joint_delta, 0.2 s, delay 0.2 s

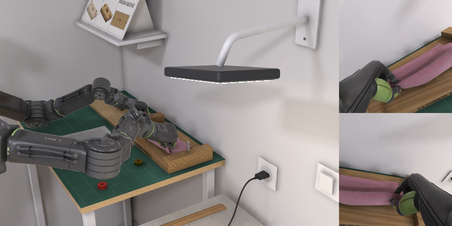R joints 80 41 -90 94 37 -51 95, 634 -133 57, 26 37 -89, 95 -27 16, 0, tips 15 41 123, 16 57 125, 7 45 63, -10 43 56, -22 42 51. L joints 52 13 -41 85 19 -75 44, 637 50 54, 18 -18 -97, -98 0 -18, 0, tips 15 -40 123, 16 -57 125, 7 -45 63, -10 -43 56, -22 -42 51. Torso joints 407. Base. Camera -64 -1379 805, 46 79 -40, 86 -51 -3

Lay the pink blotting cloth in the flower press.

R502510493523498491512531t500473501i499523501m499499511r500498506l501498507 L490506500524500485507531t500526501i499477501m499501511r500502507l501502507 B500500500
